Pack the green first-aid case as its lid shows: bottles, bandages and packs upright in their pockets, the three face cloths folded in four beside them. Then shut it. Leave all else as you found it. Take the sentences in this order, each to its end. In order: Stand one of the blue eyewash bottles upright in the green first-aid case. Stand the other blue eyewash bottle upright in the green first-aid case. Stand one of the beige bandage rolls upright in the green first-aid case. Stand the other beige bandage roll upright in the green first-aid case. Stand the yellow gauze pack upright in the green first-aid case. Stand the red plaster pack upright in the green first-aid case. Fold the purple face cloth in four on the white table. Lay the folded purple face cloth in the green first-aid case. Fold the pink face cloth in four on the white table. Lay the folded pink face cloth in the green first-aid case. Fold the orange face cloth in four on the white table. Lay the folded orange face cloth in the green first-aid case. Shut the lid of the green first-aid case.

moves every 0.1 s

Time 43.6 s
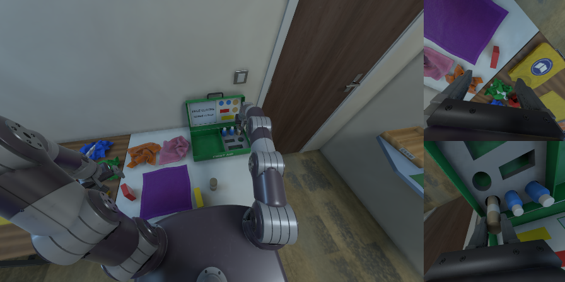C552 R550683429501595531400500505029e546602347 L388652311489599513421500439094e425539275 E491552

R500506499
R501507498
R501508498
R500508499
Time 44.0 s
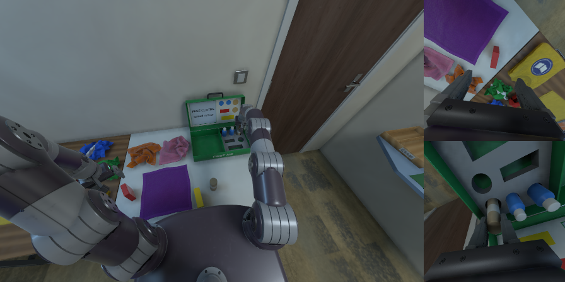C552 R550686429501595531400500505029e546604347 L388652311489599513421500439094e425539275 E491552

R500507499
hold
hold
hold
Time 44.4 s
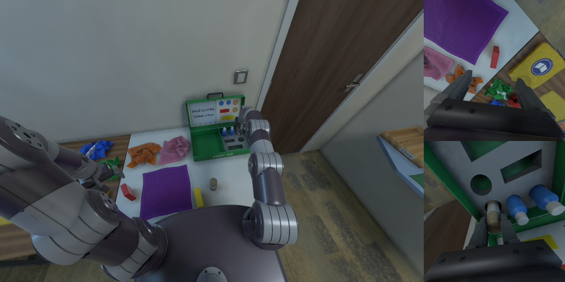C552 R550688429501595531400500505029e546606348 L388652311489599513421500439094e425539275 E491552

R500500499500500500518
hold
hold
hold
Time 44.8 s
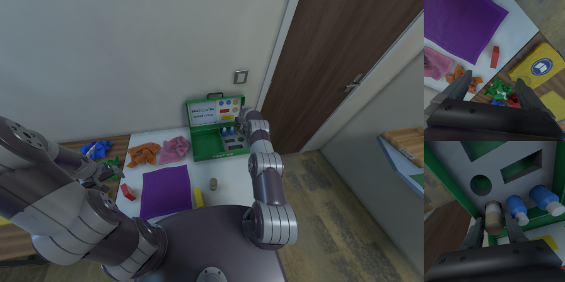C552 R550688429501595531400500505047e546606348 L388652311489599513421500439094e425539275 E491552

hold
hold
hold
R500484497
R499471494
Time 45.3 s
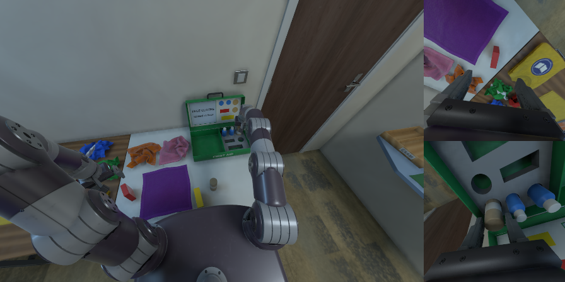C552 R550684429501595531400500505047e546604347 L388652311489599513421500439094e425539275 E491552

R495468482500499500500
R491473473
R493483479499499500500
R497494491499499500500
